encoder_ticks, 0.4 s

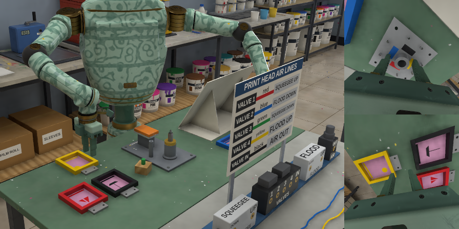R joints 77 34 -97 73 -123 85 -100, 523 -233 101, 1 1 -100, 89 46 1, 36. L joints 79 70 -125 70 117 -52 64, 363 569 28, 0 0 -100, -80 60 0, 59. Torso joints 479. Base. Camera 1900 -372 830, -87 29 -39, 30 95 3
2920,2436,949,2881,652,3011,905,36,2952,2843,630,2850,3384,1452,2774,59,479,0,0,2048

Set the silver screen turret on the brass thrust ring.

2920,2436,949,2881,652,3011,905,36,2947,2840,632,2845,3388,1454,2768,19,479,0,0,2048
